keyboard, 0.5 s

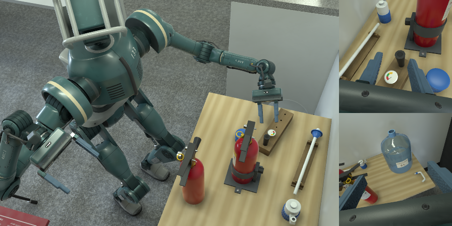R -312 834 451, 76 44 -47, -54 2 -84, 110. L 288 1179 829, -1 52 -85, -93 31 20, 46. Base. Camera 1321, -7 80 60, 100 9 0

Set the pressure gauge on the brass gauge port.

L> d18 f39 w1 i8 q6 j14
